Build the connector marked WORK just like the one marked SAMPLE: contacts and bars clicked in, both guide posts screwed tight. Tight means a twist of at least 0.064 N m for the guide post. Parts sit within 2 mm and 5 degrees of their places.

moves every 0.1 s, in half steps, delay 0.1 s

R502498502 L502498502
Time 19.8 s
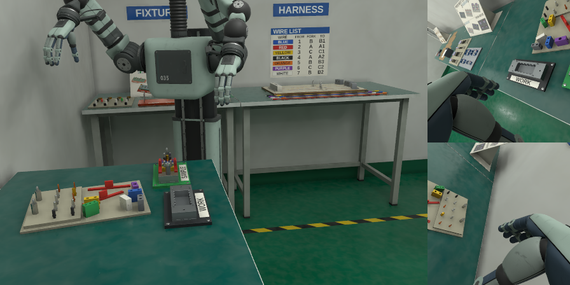C516 R396514538500600499471499404081t513490603i518589604m503590605r489590602e381462626 L509543517500600501529499596081t513510603i518411604m503411605r489410602e497456593

B500499503
B501498510
L500500502 B502496519
R500500502 B504494529
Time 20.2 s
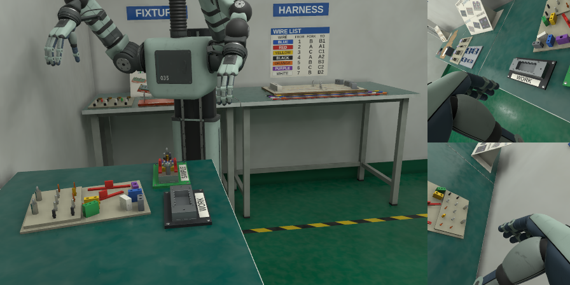C516 R397514536500600499472499404081t513490603i518589604m503590605r489590602e381462625 L511542518500600501527499596081t513510603i518411604m503411605r489410602e497456593

B505491539
B506489548
B507488556
B508487562
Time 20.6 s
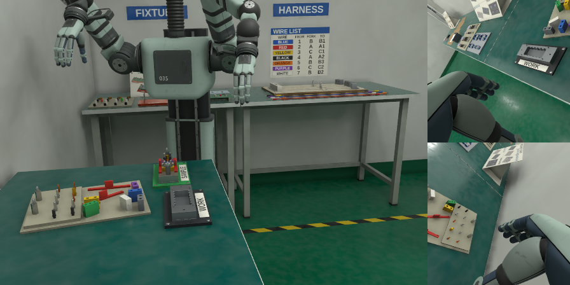C516 R408514526500600499484499401081t513490603i518589604m503590605r489590602e381462614 L523543522500600501515499599081t513510603i518411604m503411605r489410602e500456595

B508486568
B509484574
B510483578
B510483581
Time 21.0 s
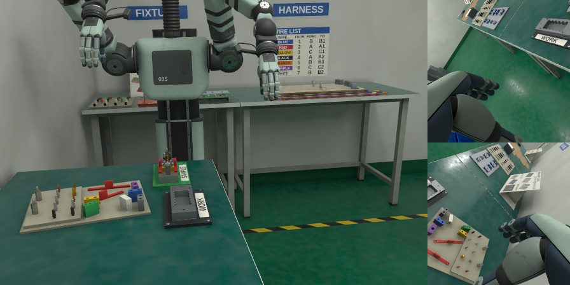C516 R428514514500600499505499400081t513490603i518589604m503590605r489590602e384462594 L542543533500600501494499600081t513510603i518411604m503411605r489410602e504456599

B510483582
B511482583
B511482582
B510483580
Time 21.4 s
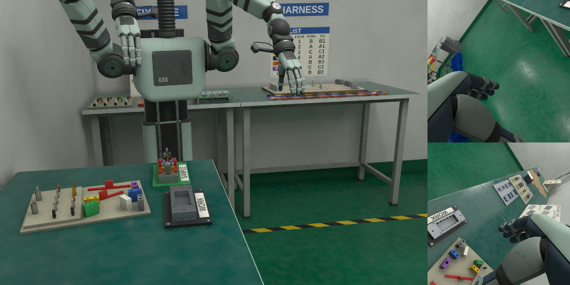C516 R455514504500600499529499404081t513490603i518589604m503590605r489590602e393462572 L560543550500600501470499595081t513510603i518411604m503411605r489410602e508456605

B510484577
B509485572
B508486567
B507487560
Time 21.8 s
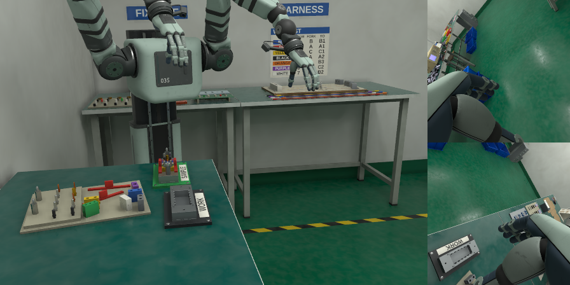C516 R481514501500600499549499413081t513490603i518589604m503590605r489590602e406462553 L573543570499600501450499587081t513510603i518411604m503411605r489410602e510456612

B507488553
B506490544
B504492536
B503495526
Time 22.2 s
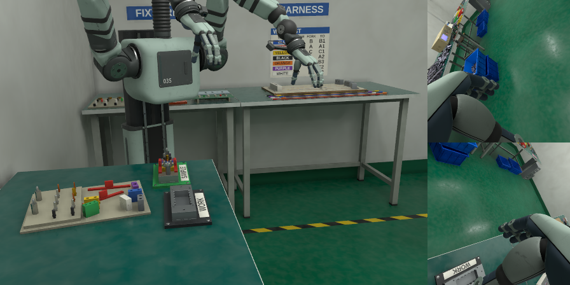C516 R498514502500600499562499421081t513490603i518589604m503590605r489590602e417462542 L580543584499600500438499578081t513510603i518411604m503411605r489410602e511456617

B502497516
B501499507
hold
hold
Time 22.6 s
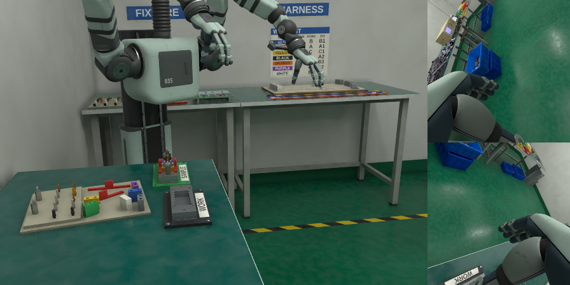C516 R503514503500600499565499424081t513490603i518589604m503590605r489590602e421462539 L581543588499600500434499575081t513510603i518411604m503411605r489410602e511456618

hold
Rm500499500
Ri498500500m500487500r500493501
Ri497500500m500460488r500468497
Ri496500500m501453471r501447475
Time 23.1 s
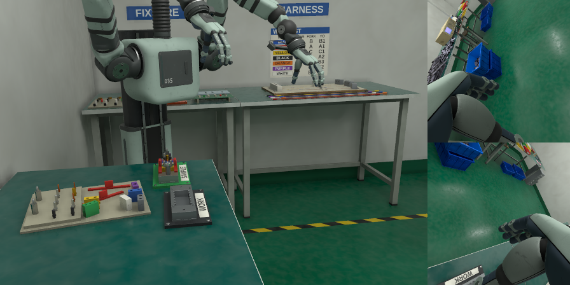C516 R503514503500600499565499424081t513490603i517589604m503582605r489586603e421462539 L581543588499600501434499575081t513510603i518411604m503411605r489410602e511456618

Ri497500500m502464460r502454458
Rm502484468r502476461
Ri499500500r501494478
hold
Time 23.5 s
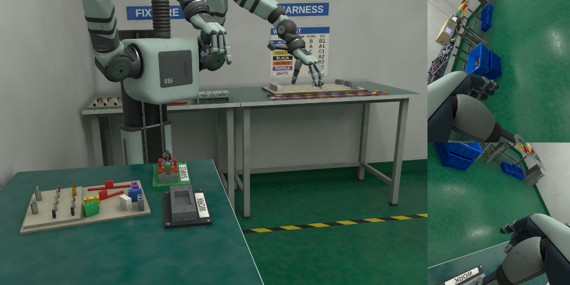C516 R503514503500600499565499424061t513490603i513589604m505537565r491534563e421462539 L581543588499600501434499575081t513510603i518411604m503411605r489410602e511456618

Rr500500495
R492504500500496500500
R478514493500492500500
R459530484500484500500t500503501i500497501
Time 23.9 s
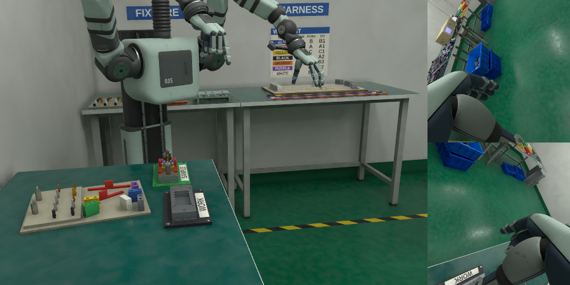C516 R502515503500600499566499425061t513489603i513589604m505537563r492533556e421462538 L581543588499600500434499575081t513510603i518411604m503411605r489410602e511456618

R439546473500476500500t500507501i500494501
R424558466500470500500t500510501i500491501
R418564464500466498500t500511500i500490500
R416566463500464498500t500511500i500490500
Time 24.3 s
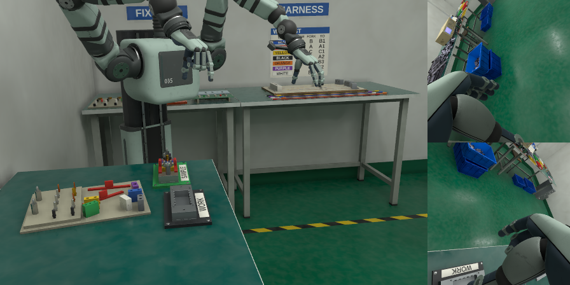C516 R489526497500600499579499438049t513498605i513581605m505537563r492533556e407469532 L581543588499600500434499575081t513510603i518411604m503411605r489410602e511456618

R418564464500466500500t500511500i500489500
R418564464500466500500t500506500i500494500
R420564464500464500500t500505500i500494500
R418564464500464500500t500503500e448568491
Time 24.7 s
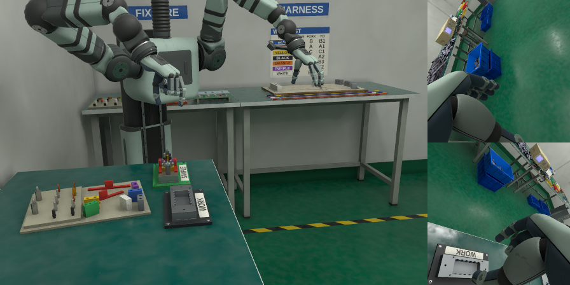C516 R472540488501600500592499460032t513509604i513570605m505537563r492533556e389484527 L581543588499600501434499575081t513510603i518411604m503411605r489410602e511456618

R418564464500466502500t500503500e458562494
R418564464500466502500t500511499i500488499m500500499r500500499
R420564464498464500500t500499500i500499500m499500500
R420564464498464500500t500499500m499500500
